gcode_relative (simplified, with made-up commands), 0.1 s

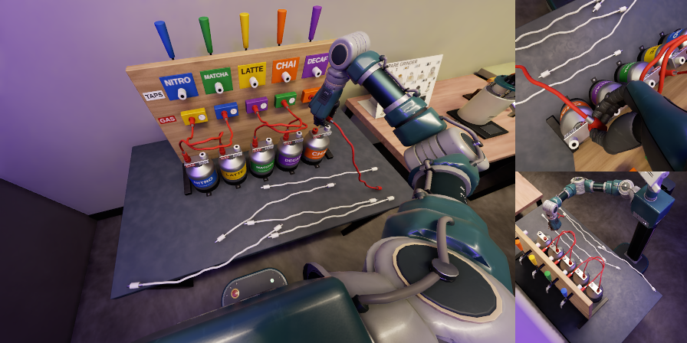R 533 -409 312, 26 -55 -80, -26 76 -60, 12, tips 15 34 124, 23 61 126, 6 60 125, -10 43 56, -22 42 51. Base. Head -16 56. Camera 121 -26 719, 54 -15 -83, -28 -96 0

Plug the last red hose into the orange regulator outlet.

G91 G1 X20.7 Y-3.9 Z-4.9 A-0.5 B-0.8 C-3.0 S0.1
